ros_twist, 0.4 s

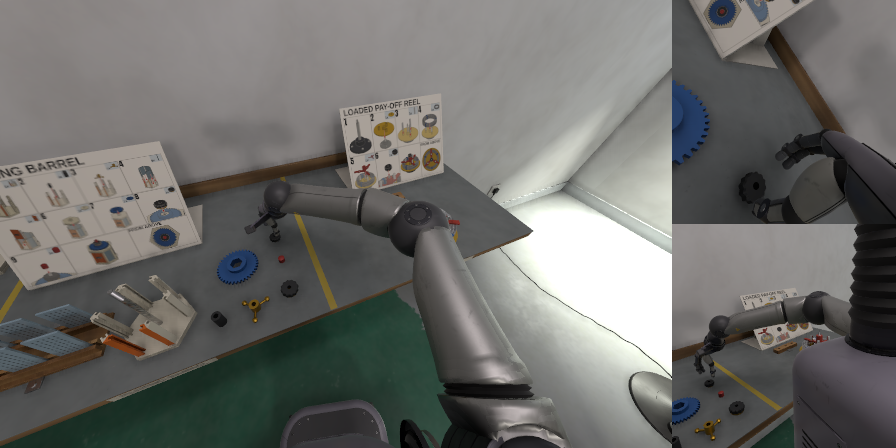R 598 126 56, 0 0 -100, 87 50 0, 45, tips 12 11 104, 20 68 105, 5 68 105, -8 34 55. Base. Head -7 47. Camera 131 -10 551, 68 -8 -73, -12 -99 0

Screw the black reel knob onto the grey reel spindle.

twist: {linear: {x: -0.002, y: -0.004, z: -0.047}, angular: {x: -0.02, y: -0.02, z: 0.00}}
gripper: {position: 0.045}
thumb: {thumb_x: 0.000, thumb_y: 0.000, thumb_z: 0.000}
index: {index_x: 0.000, index_y: 0.000, index_z: 0.000}
middle: {middle_x: 0.000, middle_y: 0.000, middle_z: 0.000}
ring: {ring_x: 0.000, ring_y: 0.000, ring_z: 0.000}
cmd_vel: {linear: {x: 0.000, y: 0.000}, angular: {z: 0.000}}
head: {pan: 0.00, tilt: 0.00}
